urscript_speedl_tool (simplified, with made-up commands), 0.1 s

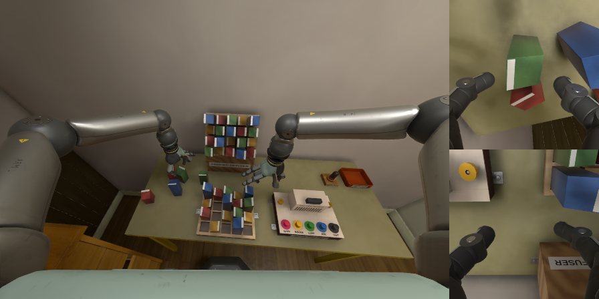R 188 598 337, 1 100 0, -100 1 1, 60, tips 0 -40 145, 23 102 129, 0 38 146, -23 102 129. L -236 654 442, -1 100 0, -44 0 -90, 60, tips 0 40 145, 23 -102 129, 0 -38 146, -23 -103 129. Base. Camera 769, 0 75 66, 100 0 0

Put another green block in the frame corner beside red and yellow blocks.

right: speedl(in_tool([0.000, 0.000, 0.000, 0.00, 0.00, 0.00]), a=5)
right: rq_move(132)
right: set_thumb([0.000, 0.000, 0.000])
right: set_index([0.000, 0.000, 0.000])
right: set_middle([0.000, 0.000, 0.000])
right: set_ring([0.000, 0.000, 0.000])
left: speedl(in_tool([0.007, 0.003, 0.115, 0.00, 0.00, 0.00]), a=5)
left: rq_move(142)
left: set_thumb([0.000, -0.025, 0.000])
left: set_index([0.000, 0.000, 0.000])
left: set_middle([0.000, 0.027, 0.005])
left: set_ring([0.000, 0.000, 0.000])
set_base([0.000, 0.000, 0.00])
